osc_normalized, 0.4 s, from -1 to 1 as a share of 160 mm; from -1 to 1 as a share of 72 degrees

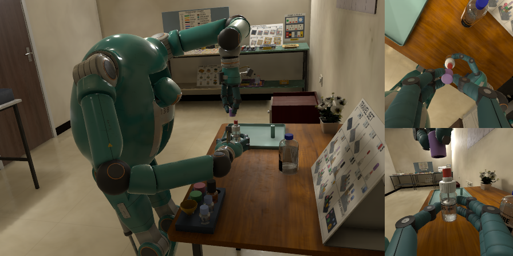R 393 -9 137, 1 100 -6, 100 -1 -1, 24, tips 0 -21 145, 12 21 146, -12 21 146. L 385 -4 247, 0 0 -100, 61 -80 1, 11, tips 0 14 145, 12 -15 146, -12 -14 146. Base. Camera 627 -1092 587, -32 88 -34, 95 31 -8

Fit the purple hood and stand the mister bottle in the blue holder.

[0.000, 0.000, 0.000, 0.000, 0.000, 0.000, 0.85, 0.000, 0.000, 0.000, 0.000, 0.000, 0.000, 0.000, 0.000, 0.000, -0.002, -0.033, -0.002, 0.005, 0.002, -0.007, 1.00, 0.000, 0.000, 0.000, 0.000, 0.000, 0.000, 0.000, 0.000, 0.000, 0.000, 0.000, 0.000]
